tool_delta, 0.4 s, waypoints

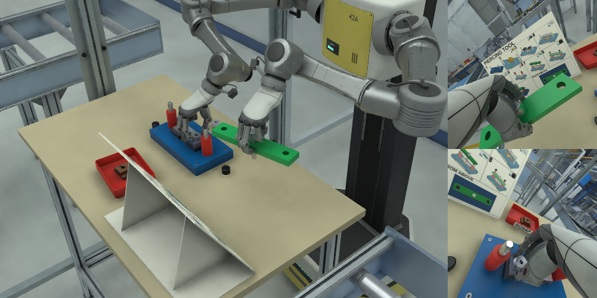R -134 912 1320, 0 100 0, -95 0 -30, 22, tips 15 30 134, 27 66 135, 6 70 136, -11 44 63. L 34 789 1095, 0 100 0, 63 0 78, 41, tips 14 -21 134, 25 -78 135, 6 -78 135, -11 -47 60. Base. Camera 986, -3 59 81, 100 5 0

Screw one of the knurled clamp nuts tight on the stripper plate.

R499500499500500500512t499493500i499509500m500507500r500499503 L500501498500500500485t508456484i498523493m500522491r500501500 B500500500
